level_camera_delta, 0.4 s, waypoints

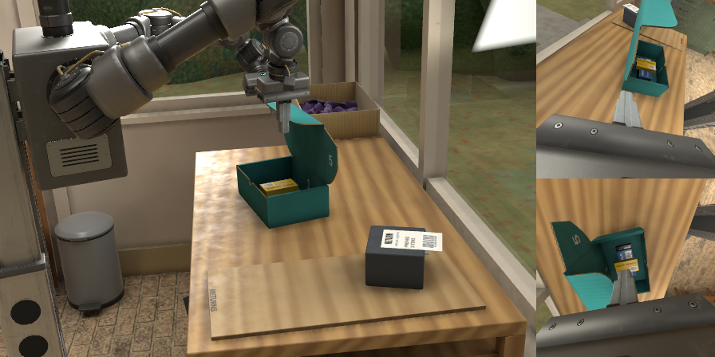R 10 468 1473, -3 100 8, -94 0 -35, 0. L -12 516 1805, 28 57 -77, -94 0 -34, 0. Base. Camera 697, -2 37 93, 100 6 0

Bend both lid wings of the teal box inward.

R557507411545501518500 L500499496500500500501 B500500500
